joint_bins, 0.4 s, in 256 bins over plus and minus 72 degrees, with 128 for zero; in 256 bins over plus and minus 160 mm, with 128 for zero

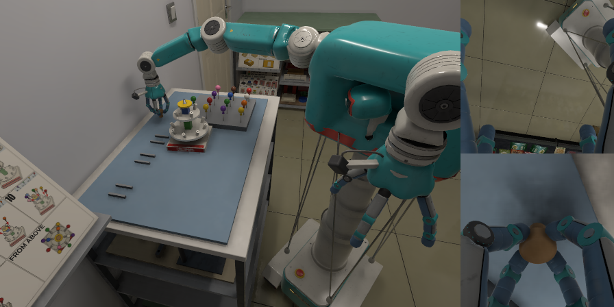R joints 50 89 -85 42 -56 69 -88, 326 -778 906, 0 0 -100, -69 -73 0, 23, tips 0 -18 122, 19 0 122, 0 19 123, -18 0 122. L joints 98 49 -69 100 -74 96 -16, 430 128 1125, 0 0 -100, 0 -100 0, 126, tips 0 73 123, 73 0 123, 0 -73 123, -73 0 123. Torso joints 479. Base. Camera 771 155 1473, -52 -57 -64, -72 70 -4

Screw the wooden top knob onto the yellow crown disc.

134 138 131 143 121 132 114 17 128 128 128 128 128 128 128 128 128 128 128 128 128 128 128 128 128 128 128 255 128 128 128 128 128 128 128 128 128 128 128 128 128 128 128 128
